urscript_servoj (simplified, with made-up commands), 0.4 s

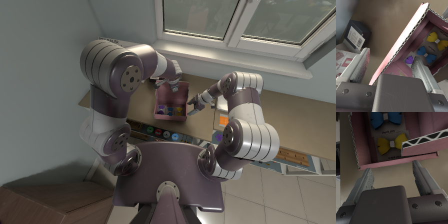R joints 7 13 61 76 44 42 -132, 425 -130 81, 2 47 -88, 100 -3 0, 78. L joints -31 16 9 108 -38 24 -9, 486 1 261, 51 -1 -86, -81 -33 -48, 84. Torso joints 665. Base. Camera 6 2 764, 49 2 -87, 5 -100 0
right: servoj([0.1247, 0.2260, 1.0568, 1.3297, 0.7682, 0.7340, -2.2994])
right: rq_move(44)
left: servoj([-0.5349, 0.2710, 0.1635, 1.8847, -0.6603, 0.4231, -0.1543])
left: rq_move(26)
set_torso([0.665])
set_base([0.000, 0.000, 0.0000])

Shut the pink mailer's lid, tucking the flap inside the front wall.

right: servoj([0.1158, 0.2403, 1.0601, 1.3235, 0.7640, 0.7159, -2.2925])
left: servoj([-0.4849, 0.3601, -0.0293, 1.6704, -0.2414, 0.7856, -0.6246])
set_base([0.000, 0.000, -0.0003])
